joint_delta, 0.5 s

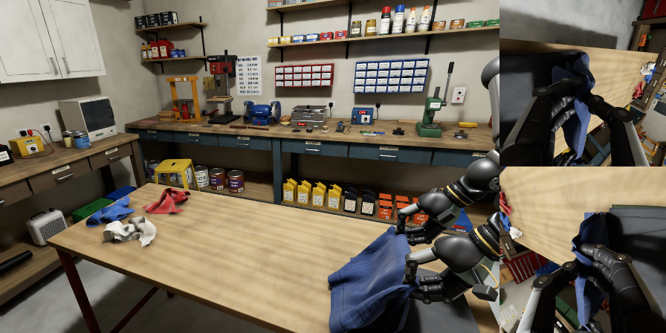R joints 121 5 -122 100 -64 -11 13, 635 -31 1015, 60 -10 -79, -78 13 -61, 2, tips 0 -6 143, 23 6 145, 0 14 147, -23 5 145. L joints 120 35 -125 107 -47 -14 -32, 670 153 1019, 60 -12 -79, 77 -15 61, 3, tips 0 6 143, 23 -7 145, 0 -14 147, -23 -8 145. Torso joints 717. Base. Camera 890 622 1463, 22 -90 -37, -98 -21 -5

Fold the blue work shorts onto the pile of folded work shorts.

R499499501504498498505498t500512494i500495498m500487496r500496498 L500503499506499497501497t500489494i500504498m500510496r500505498 B500500500
